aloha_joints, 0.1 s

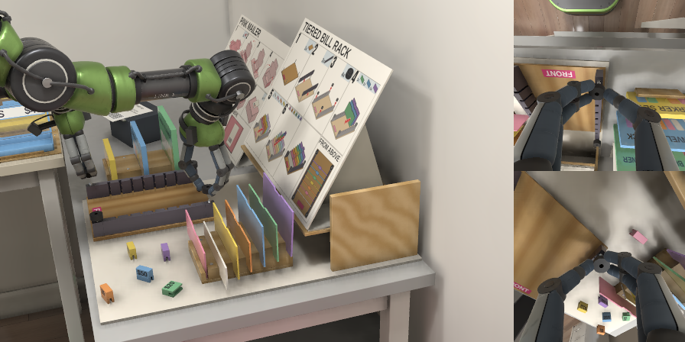R joints -13 37 47 33 -106 59, 611 -41 84, 1 -1 -100, 73 -68 1, 14, tips 0 -15 145, 12 15 146, -12 18 147. L joints -28 -12 113 -39 -105 -73, 395 138 85, 16 -6 -99, 9 100 -4, 14, tips 0 14 145, 12 -15 146, -12 -17 147. Torso joints 713. Base. Camera 352 -1324 691, 25 88 -41, 95 -29 -5
[-0.482, -0.202, 1.968, -0.689, -1.840, -1.276, 0.11, 0.000, 0.014, 0.145, 0.012, -0.015, 0.146, -0.012, -0.017, 0.147, -0.229, 0.651, 0.825, 0.573, -1.857, 1.034, 0.11, 0.000, -0.015, 0.145, 0.012, 0.015, 0.146, -0.012, 0.018, 0.147, 0.713, 0.000, 0.000, 0.000]

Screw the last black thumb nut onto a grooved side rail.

[-0.477, -0.207, 1.937, -0.678, -1.809, -1.254, 0.00, 0.000, 0.004, 0.142, 0.012, -0.007, 0.143, -0.012, -0.006, 0.143, -0.232, 0.673, 0.747, 0.560, -1.810, 1.009, 0.00, 0.000, 0.000, 0.140, 0.012, 0.005, 0.142, -0.012, 0.003, 0.142, 0.713, 0.000, 0.000, 0.000]
